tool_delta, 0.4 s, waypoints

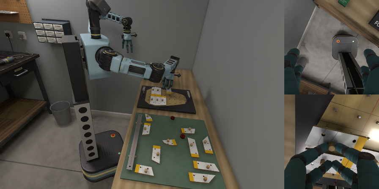R 222 597 1070, -15 99 -2, 15 0 -99, 9, tips 19 -12 131, 19 13 131, -19 7 130, -19 -6 130. L -113 386 1347, 0 100 0, 40 0 -91, 112, tips 19 66 131, 19 -66 131, -19 -66 131, -19 66 131. Base. Camera 678, 3 54 84, 100 -5 0

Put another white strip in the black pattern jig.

R500502501500500500491t500504498i500493497m500496498r500503498 L500500500500500500500 B500500500
